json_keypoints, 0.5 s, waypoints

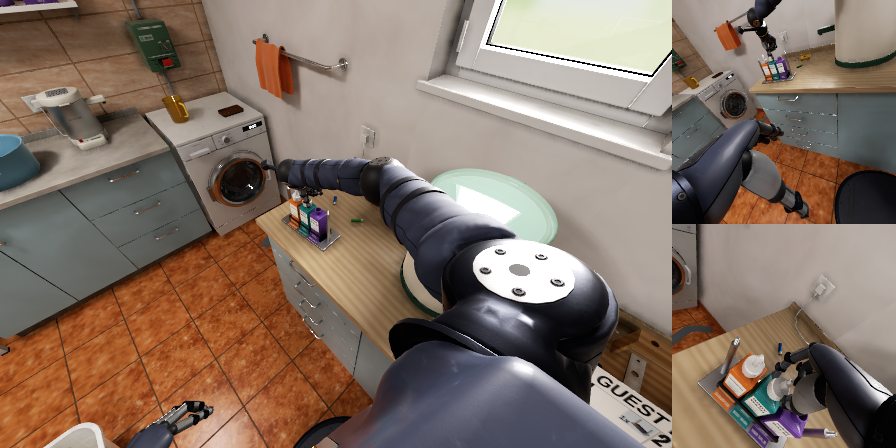R 679 -462 159, 7 2 -100, 31 -95 0, 7, tips 0 30 125, 30 60 125, 6 44 69, -10 41 62, -21 40 56. L 302 121 147, -18 -29 -94, -66 74 -10, 96, tips 15 12 123, 21 -106 124, 4 -106 125, -13 -107 122, -28 -104 102. Base. Head -44 47. Camera 107 -55 776, 49 -47 -73, -69 -72 0
{"right": {"points": [671.7, -464.7, 278.7, 675.3, -449.5, 159.0, 683.7, -475.3, 159.1], "thumb": [-0.1, 30.2, 124.7], "index": [30.0, 60.1, 125.2], "middle": [6.3, 44.4, 69.5], "ring": [-10.1, 41.2, 62.2], "little": [-21.3, 40.4, 55.8]}, "left": {"points": [323.3, 155.2, 259.5, 263.8, 163.7, 140.6, 340.8, 77.7, 152.5], "thumb": [15.0, 12.0, 123.1], "index": [21.1, -105.7, 124.2], "middle": [4.0, -106.2, 125.3], "ring": [-12.5, -106.9, 121.5], "little": [-28.1, -104.4, 102.2]}, "base": [0.0, 0.0, 0.000], "head": [-0.766, 0.821]}

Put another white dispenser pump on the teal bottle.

{"right": {"points": [671.9, -464.7, 277.6, 676.5, -452.8, 157.8, 682.8, -472.1, 157.9], "thumb": [17.2, 38.9, 121.5], "index": [19.1, 51.6, 121.0], "middle": [6.3, 44.4, 68.7], "ring": [-10.2, 41.2, 62.3], "little": [-20.9, 40.5, 55.8]}, "left": {"points": [323.4, 155.1, 259.5, 263.8, 163.5, 140.6, 340.9, 77.6, 152.5]}}
